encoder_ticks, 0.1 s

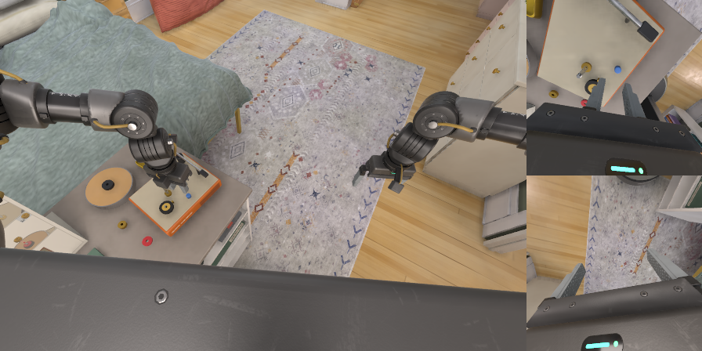R joints 78 44 -102 100 -70 -12 145, 482 -300 135, 1 -1 -100, 0 100 -1, 110. L joints 82 43 -110 116 -70 -17 -31, 417 307 131, 0 0 -100, -22 -98 0, 32. Torso joints 852. Base. Camera 118 34 754, 51 2 -86, 8 -100 2
2935,2550,887,3187,1247,1913,3695,110,2978,2534,797,3368,1247,1859,1697,32,852,0,0,2048

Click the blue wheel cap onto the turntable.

2936,2550,887,3189,1246,1913,3697,110,2937,2510,795,3311,1276,1839,1662,32,852,0,0,2048
